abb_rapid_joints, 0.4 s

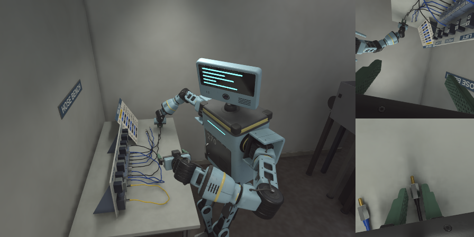R joints 109 98 -145 72 -115 47 -74, 137 -827 16, -15 -47 -87, -95 32 -1, 25. L joints 104 52 -81 98 -26 60 -63, 437 106 451, -15 -93 -33, 99 -15 0, 110. Torso joints 509. Base. Camera 761 833 1085, -38 -78 -49, -90 44 1
T_ROB_R: MoveAbsJ [109.1,98.1,-144.7,72.0,-115.0,46.8,-74.1], vmax, fine, tool0;
T_ROB_R: g_MoveTo 24.5;
T_ROB_L: MoveAbsJ [103.8,52.3,-80.6,98.0,-26.2,60.3,-63.2], vmax, fine, tool0;
T_ROB_L: g_MoveTo 109.6;
Set_torso [508.7];
Set_base [0.0,0.0,0.0];

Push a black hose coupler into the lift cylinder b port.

T_ROB_R: MoveAbsJ [109.1,97.8,-145.1,71.7,-114.7,46.5,-74.1], vmax, fine, tool0;
T_ROB_R: g_MoveTo 0.0;
Set_base [-0.1,0.0,0.0];
